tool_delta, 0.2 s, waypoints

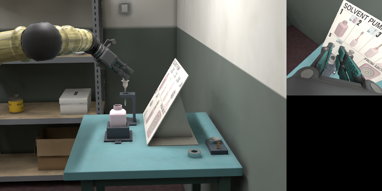R -79 330 1778, 68 65 33, 44 0 -90, 20. Base. Camera 553, 0 24 97, 100 1 0

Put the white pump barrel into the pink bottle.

R537501468500500500494
